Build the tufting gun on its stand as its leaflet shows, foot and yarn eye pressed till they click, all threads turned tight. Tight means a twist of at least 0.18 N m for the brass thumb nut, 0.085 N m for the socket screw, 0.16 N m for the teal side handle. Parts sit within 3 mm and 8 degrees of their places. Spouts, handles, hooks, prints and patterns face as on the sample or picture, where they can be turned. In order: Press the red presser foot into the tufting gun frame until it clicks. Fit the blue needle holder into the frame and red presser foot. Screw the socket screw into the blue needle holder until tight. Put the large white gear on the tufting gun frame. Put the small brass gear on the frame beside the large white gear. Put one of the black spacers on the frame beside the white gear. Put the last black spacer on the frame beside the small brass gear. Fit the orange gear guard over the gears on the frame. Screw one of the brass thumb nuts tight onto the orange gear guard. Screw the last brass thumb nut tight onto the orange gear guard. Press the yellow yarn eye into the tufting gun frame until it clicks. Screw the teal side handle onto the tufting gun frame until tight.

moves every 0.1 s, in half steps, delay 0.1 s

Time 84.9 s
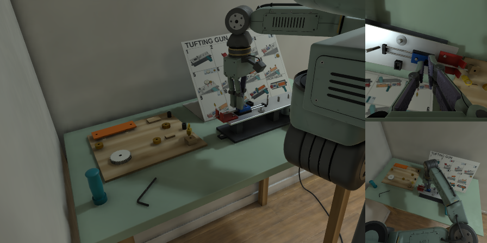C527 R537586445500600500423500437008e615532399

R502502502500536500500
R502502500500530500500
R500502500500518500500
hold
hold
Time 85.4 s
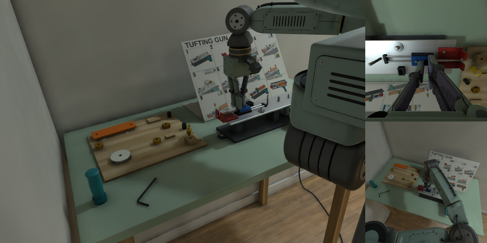C527 R537586445500600500409500459007e615530399

R500502500500514500500
R502502500500528500500e497486494
R502502500500532500500
R502502500500528500500e500504502
hold
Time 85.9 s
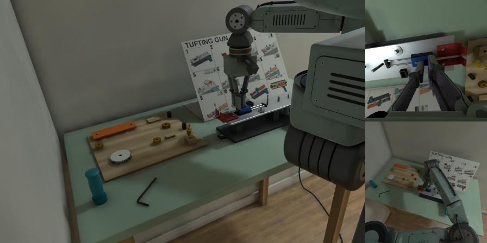C527 R538586445500600500404500474008e615528398

hold
hold
R500502498500502500510
R500500498
R500500498500500500500
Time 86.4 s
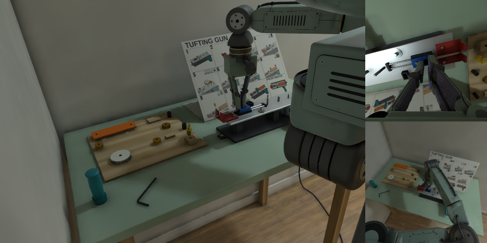C527 R538586445500600500402500480009e615530398

R500500498500492500500
R500500500500474498500
R498500500500452498500
R496500499500424500500e498526513
R495502497498404500500
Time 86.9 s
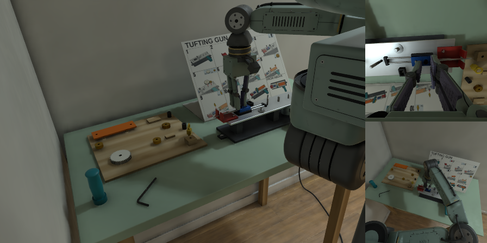C527 R537586445500600500410500456018e615532399

R495504497500408500500e502528510
R498504498500426500482
R500502498500454500500
R500500500500480500500
R500500500500494500500
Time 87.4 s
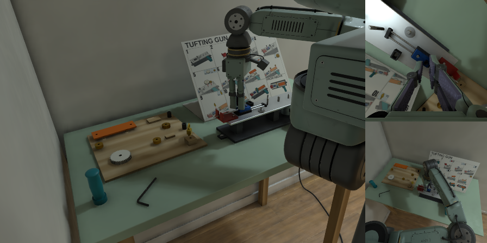C527 R537586444500600500454500411010e615538402

hold
hold
hold
hold
R500500502500512500500
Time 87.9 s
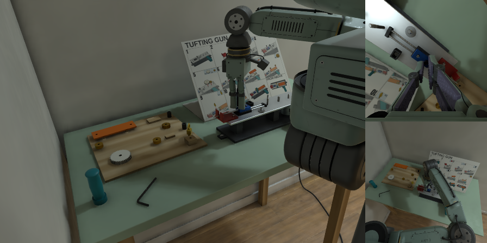C527 R537586444500600500455500411009e615539402

R500500502500524500500
R500500502500530500500
R500500502500528500500
R500500502500518500500
hold
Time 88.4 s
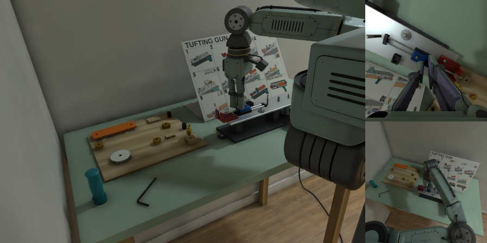C527 R537586444500600500438500421008e615538402

R500500500
hold
R500500500500502500500e501492496
R500500500500512500500
R500500502500522500500
R500500502500524500500
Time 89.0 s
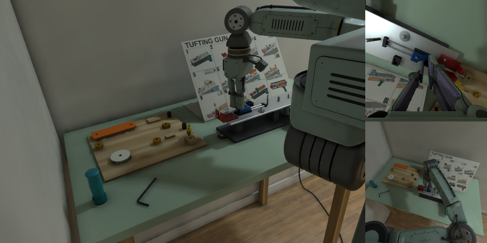C527 R537586445500600500433500425008e615536401

R500500500502520500500
R500500500502512500500
hold
hold
R500500500500500500510
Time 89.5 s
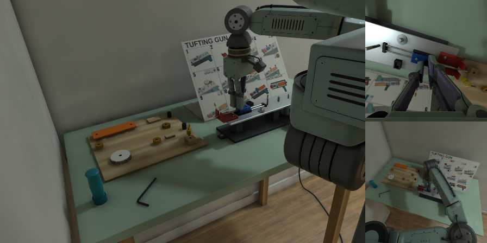C527 R537586445500600500425500434008e615535401

hold
hold
hold
R500500500
R496490499498494500500
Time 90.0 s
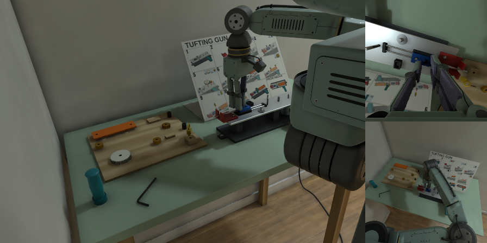C527 R537586445500600500425500434018e615535401

R487478496498486498540
R472476491497468496540
R459482485495452495540e463490531
R450490482495440493540e452490537
R446492481494434491539e444492540
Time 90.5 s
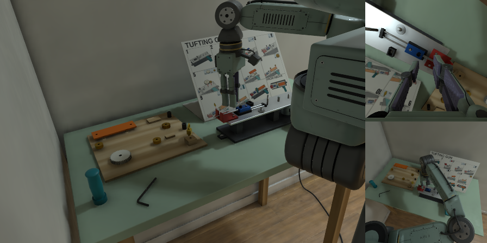C527 R530581442503600498445500416034e610534405

R442494482496430489500e441498543
R442494482498430488500e438494539
R442496480498430488500e439494535
R442498480500432490500e440496531
R442500482502430489500e440498529
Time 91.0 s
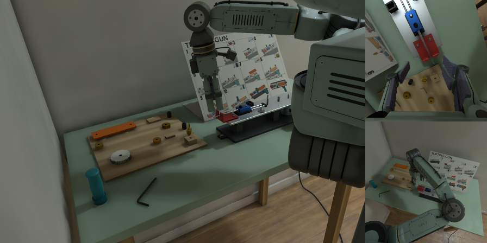C527 R515580437515599501506500400069e595532415

R442500484502432489500e442500527
R442500482504430489500e443498522
R442502482505430491500e446498518
R440502482507430493500e450498515
R440502482509430492500e454500514
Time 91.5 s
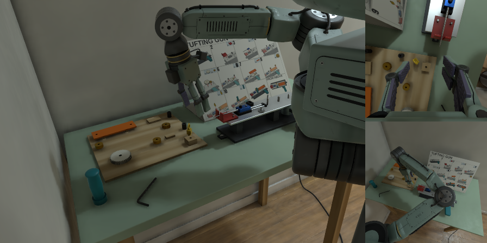C527 R500580432519597515565499424069e579532421

R442504482509430494500e459502511
R440506482509430496500e463504509
R440506482509432496500e469504508
R438506481510430498500e471506507
R440508480510430498500e479510508
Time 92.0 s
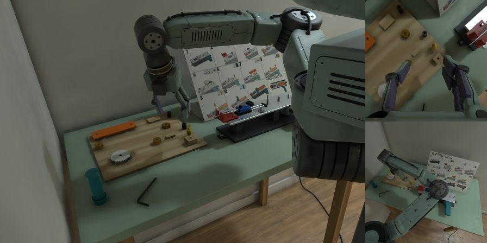C527 R484581427508594533597500477069e568532424

R440510482512430500500e485514507
R440512482511430502500e491522508
R440512480511430504500e497524507
R438512481509430506500e501530508
R440516480509430506500e503534508
